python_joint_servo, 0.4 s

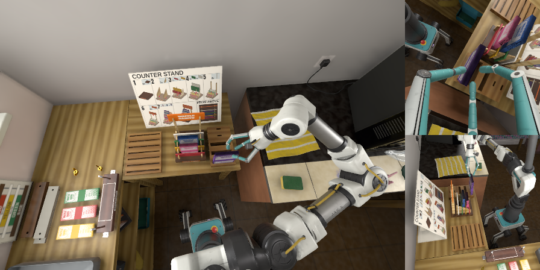R joints 114 76 -72 118 -61 90 -125, 452 -196 204, 6 44 -90, 99 -14 0, 33, tips 0 -22 199, 20 12 200, -20 12 199. Torso joints 148. Camera 285 -22 891, 36 -8 -93, -23 -97 0
arm.servo_j([1.992, 1.327, -1.263, 2.059, -1.059, 1.569, -2.173])
arm.gripper.move(0.033)
arm.move_thumb(0.000, -0.022, 0.199)
arm.move_index(0.020, 0.012, 0.200)
arm.move_middle(-0.020, 0.012, 0.199)
torso.move(0.148)

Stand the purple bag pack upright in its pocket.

arm.servo_j([1.949, 1.324, -1.278, 2.094, -1.097, 1.512, -2.163])
arm.gripper.move(0.019)
arm.move_thumb(0.000, -0.017, 0.199)
arm.move_index(0.015, 0.008, 0.200)
arm.move_middle(-0.015, 0.008, 0.199)
